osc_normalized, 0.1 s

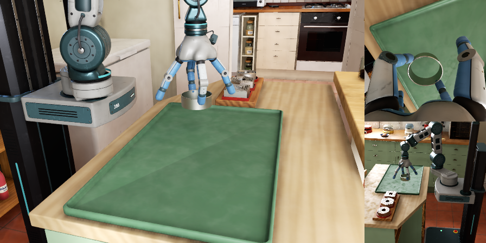R 438 -32 103, 0 -1 -100, 48 -87 1, 82, tips 0 -50 157, 101 0 154, 0 51 157, -104 0 153. Base. Camera 673 -891 383, -29 88 -38, 95 30 -3

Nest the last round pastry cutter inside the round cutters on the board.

[0.031, 0.175, 0.002, 0.000, 0.000, 0.000, 0.17, 0.000, 0.000, 0.000, 0.000, 0.000, 0.000, 0.000, 0.000, 0.000, 0.000, 0.000, 0.000, 0.000, 0.000, 0.000]
